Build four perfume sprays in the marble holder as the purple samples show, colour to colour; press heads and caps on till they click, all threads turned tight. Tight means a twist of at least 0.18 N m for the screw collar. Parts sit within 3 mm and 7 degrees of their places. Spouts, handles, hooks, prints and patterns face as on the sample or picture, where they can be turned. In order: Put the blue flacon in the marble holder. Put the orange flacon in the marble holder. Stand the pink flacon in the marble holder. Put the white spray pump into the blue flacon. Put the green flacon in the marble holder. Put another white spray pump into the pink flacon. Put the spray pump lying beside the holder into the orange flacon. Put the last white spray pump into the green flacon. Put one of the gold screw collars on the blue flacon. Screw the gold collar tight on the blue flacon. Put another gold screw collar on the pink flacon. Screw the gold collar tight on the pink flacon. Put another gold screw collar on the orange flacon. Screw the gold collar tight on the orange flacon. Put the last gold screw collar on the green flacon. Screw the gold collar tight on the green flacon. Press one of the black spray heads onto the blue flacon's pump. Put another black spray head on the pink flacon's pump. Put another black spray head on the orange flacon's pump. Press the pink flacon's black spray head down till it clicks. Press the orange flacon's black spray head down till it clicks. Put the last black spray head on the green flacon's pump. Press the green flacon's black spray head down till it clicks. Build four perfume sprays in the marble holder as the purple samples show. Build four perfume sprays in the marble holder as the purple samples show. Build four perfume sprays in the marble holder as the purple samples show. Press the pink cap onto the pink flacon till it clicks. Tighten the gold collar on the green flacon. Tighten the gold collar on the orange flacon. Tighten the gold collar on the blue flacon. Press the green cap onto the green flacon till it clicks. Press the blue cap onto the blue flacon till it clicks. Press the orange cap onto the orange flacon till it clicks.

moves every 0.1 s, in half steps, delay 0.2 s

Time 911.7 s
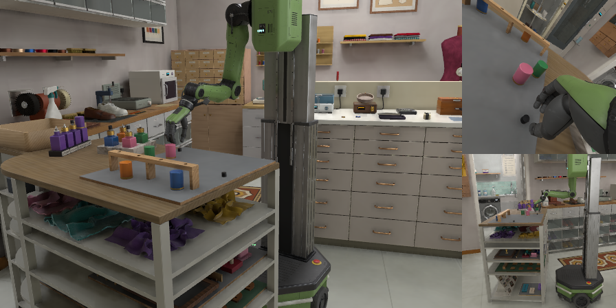C514 R443580650497600501430499429028t515526624i524569625m506568625r490540566e496535732

R511522491498500496500
R509524491
R505522496
R501518498
hold
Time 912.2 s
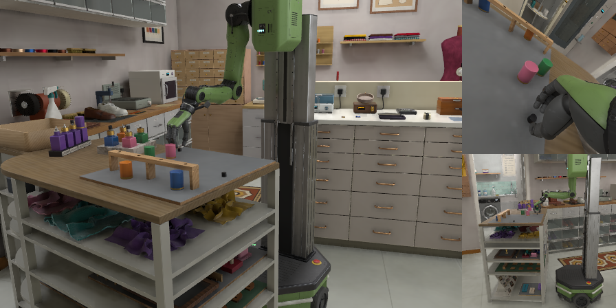C514 R445585649500600500430500429028t515526624i524569625m506568625r490540566e498535730

R501504498500500500500
hold
hold
Rt500503500i500496500m500496500
Rt500504500m500495500
Rt500504500i500495500m500495500
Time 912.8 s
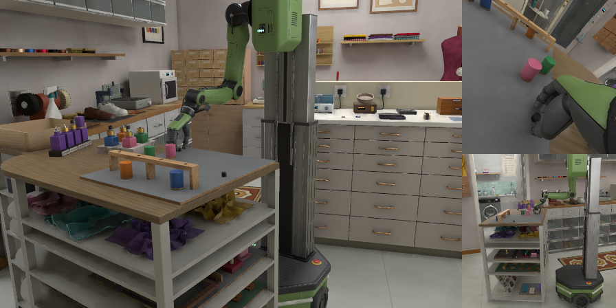C514 R445587648500600500430500429028t515526624i524569625m506568625r490540566e499535729

Rt500504500i500495500m500495500
Rt500503500i500495500m500495500
Rt500503500i500495500m500495500
Rt500503500i500495500m500495500
Rt500504500i500495500m500495500
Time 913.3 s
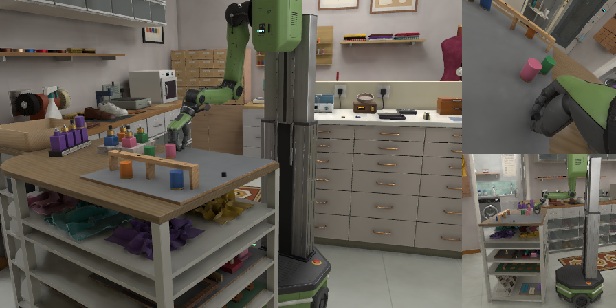C514 R445587648500600500430500429014t515532624i524561625m506560625r490540566e499535729

Rt500499500i500495500m500500499
Ri500494500m500501499
Rt500508498i499498499m500496498
Rt501519494i498495497m499491497r500500497
Rt502519494
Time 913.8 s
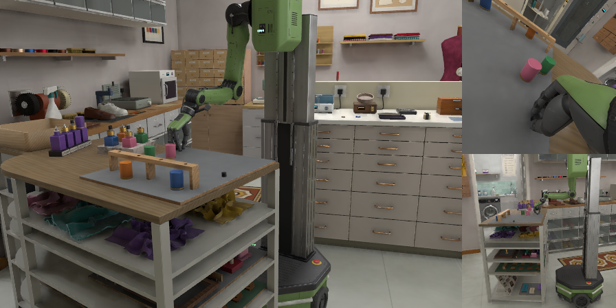C514 R445587648500600500430500429010t515531625i524554626m506558625r490540566e498535729

Rt502518494i499493497m500491496r500500497
R500500500t501518494i498491497m500489496r500500497
Rm500489495
Ri498492497r500500497
Rr500501497
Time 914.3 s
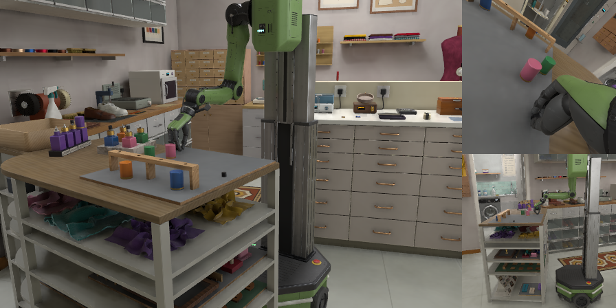C514 R445587648500600500430500429006t516534624i523555625m506557626r490540561e498535729

hold
Rr500501497
hold
hold
Rr500501499
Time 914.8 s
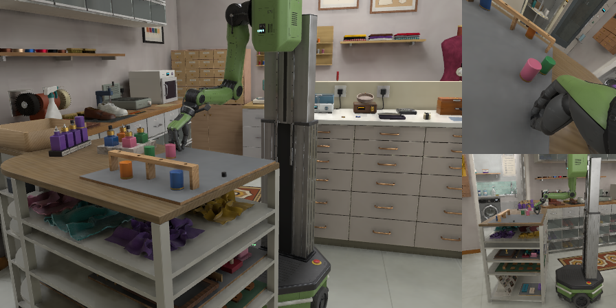C514 R445587648500600500430500429006t516534624i523554625m507556626r490542557e498535730

hold
hold
Ri499493497r500498504
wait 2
Rr500498502
hold
Rr500498502
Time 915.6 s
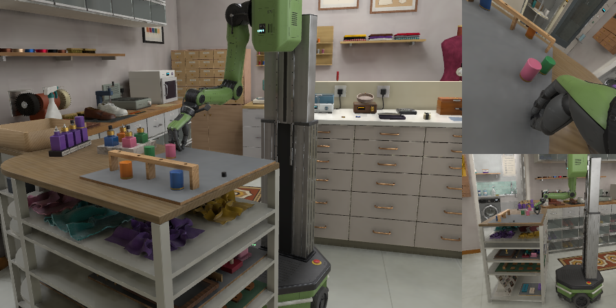C514 R445587648500600500430500429006t516534624i524554625m507556626r490539560e498535730

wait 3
R500490500
R500480500
R500470500
R500468500
R500478500
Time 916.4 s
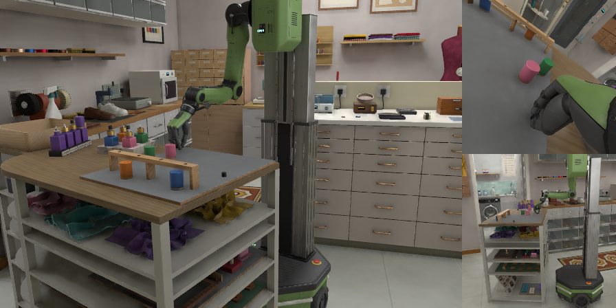C514 R445584648500600500430500429006t516534624i524554625m507556626r490538562e498535730

R500492500500500500500
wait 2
B500500501
B500500506
B500500515
B500500524
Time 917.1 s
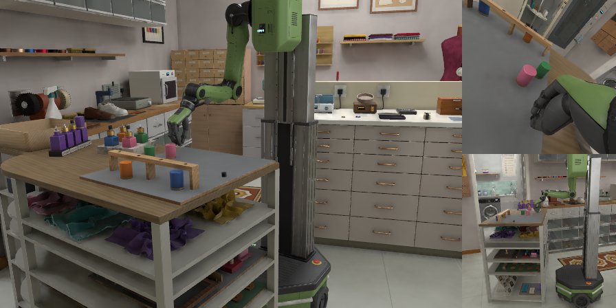C514 R445581648500600500430500429006t516534624i524554625m507556626r490538562e498535730

R502500497 B500500532
B500500539
B500500546
B500500553
B500500559
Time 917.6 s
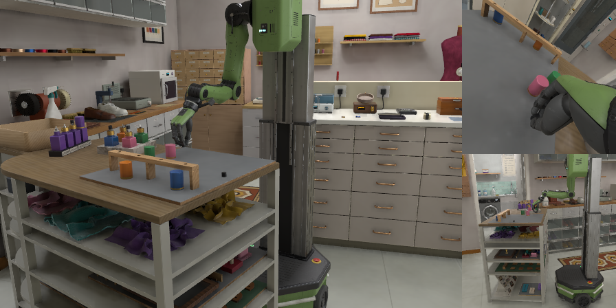C514 R451581639500600500436500423006t516534624i524554625m507556626r490538562e497535725

B500500565
R501500498 B500500570
B500500576
B500500580
B500500583
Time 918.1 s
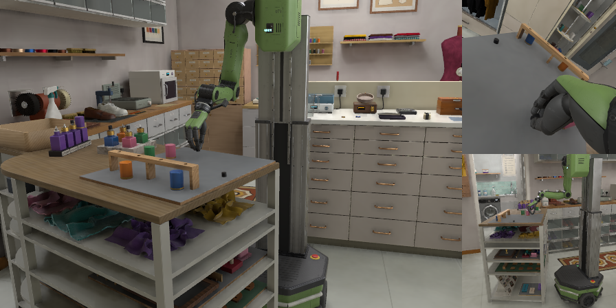C514 R469581619500600500454500411006t516534624i524554625m507556626r490538562e495535712

B500500585
B500500587
R503498500 B500500589
B500500590
B500500590
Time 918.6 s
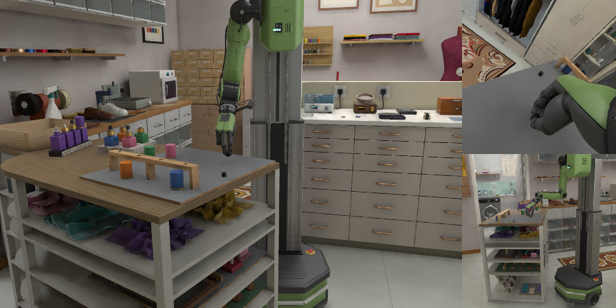C514 R499581598500600500482500402006t516534624i524554625m507556626r490538562e498535695

R500500500 B500500589
B500500587
B500500584
B500500580
B500500576
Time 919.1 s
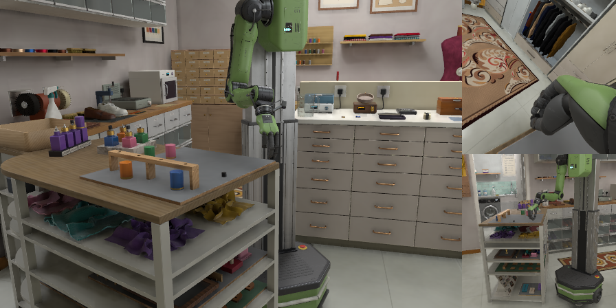C514 R538581587500600500513500401006t516534624i524554625m507556626r490538562e506535678

B500500573
B500500567
B500500561
B500500555
R499500502 B500500548
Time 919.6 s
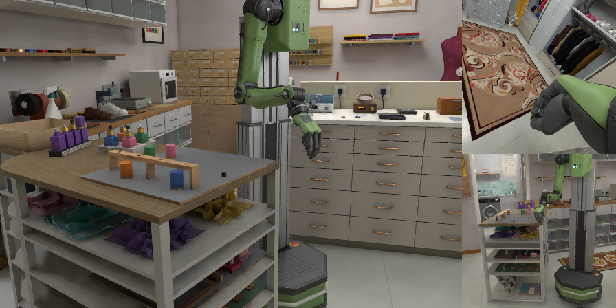C514 R571581587500600500539500408006t516534624i524554625m507556626r490538562e516535667

B500500541
B500500534
R500500500 B500500526
R498500499 B500500518
B500500509
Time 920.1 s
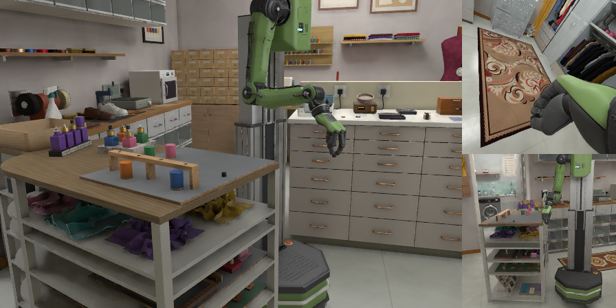C514 R592581591500600500554500416006t516534624i524554625m507556626r490538562e524535661

B505500503
B517500500
B532500499
B540500499
B536500499
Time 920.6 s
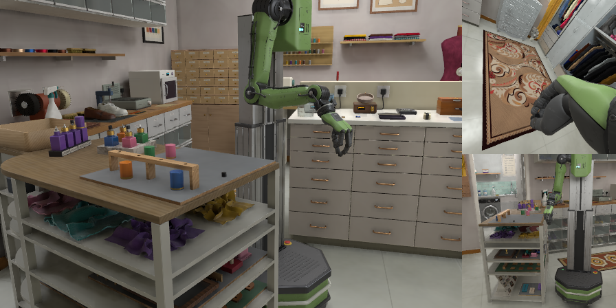C514 R596580592500600499557500418006t516534624i524554625m507556626r490538562e527535658

B522500500
B507500497
B499500491
R491494509 B498500481
B499500472
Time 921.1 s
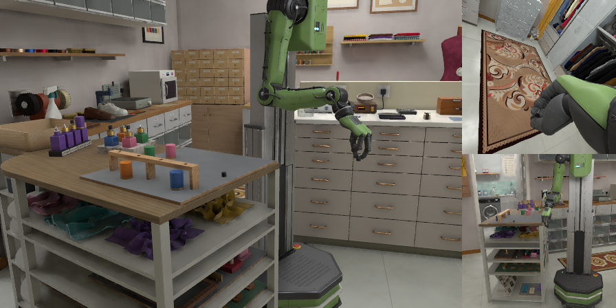C514 R608582580499600500556501417006t516534624i524554625m507556626r490538562e537535649

R505504493 B500500463
B500500455
R496498502 B500500448
B500500441
R496498502 B500500434
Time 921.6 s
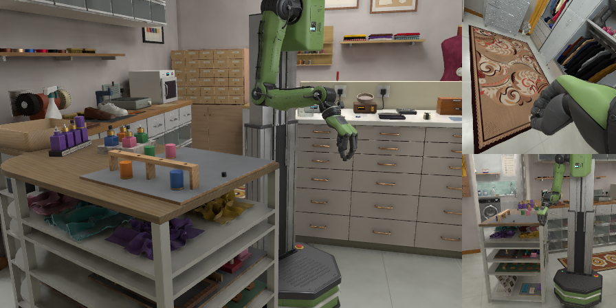C514 R594581577499600500547500412006t516534624i524554625m507556626r490538562e531535652

B500500428
B500500423
B500500419
B500500415
R499500502 B500500414
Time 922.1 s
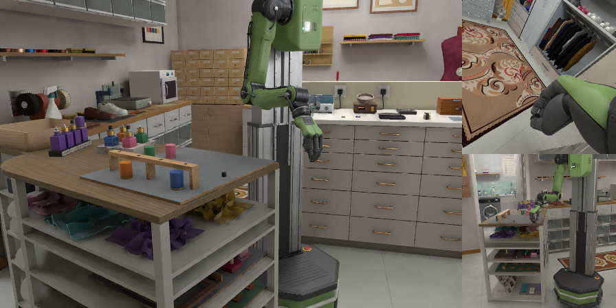C514 R564581574499600500525500403006t516534624i524554625m507556626r490538562e521535662

R500500500500502500500 B500500412
B500500411
B500500412
B500500414
R499500502 B500500416
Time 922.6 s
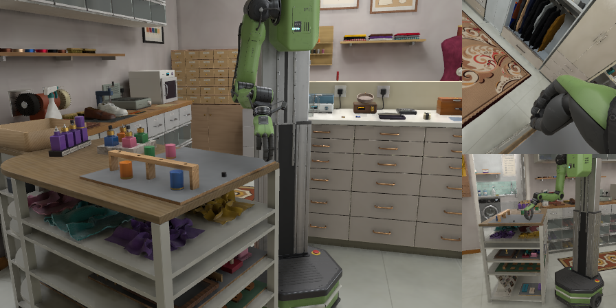C514 R526581581500600500494500400006t516534624i524554625m507556626r490538562e511535677

B500500418
B500500423
B500500428
B500500435
B500500441
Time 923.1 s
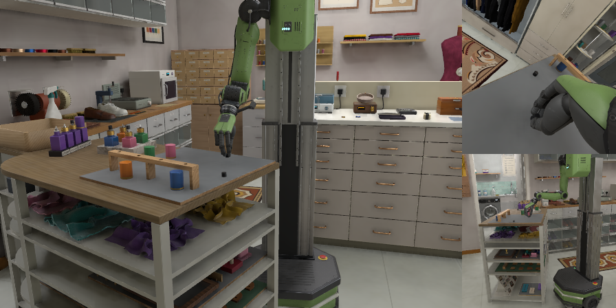C514 R493581598500600500465500406006t516534624i524554625m507556626r490538562e506535694

R501500498 B500500449
B500500456
B500500464
B500500473
R501498498 B500500482
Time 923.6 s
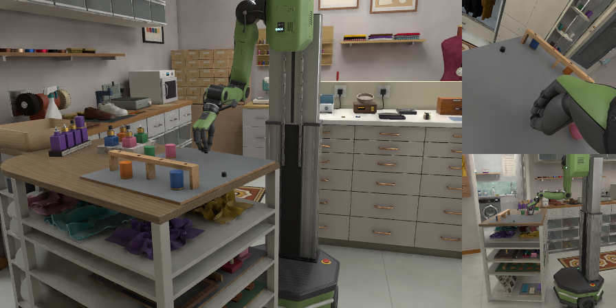C514 R474581614500600500447500415006t516534624i524554625m507556626r490538562e506535706

R502498497500498500500 B500500491
hold
hold
R500500500500500500500
R499500502
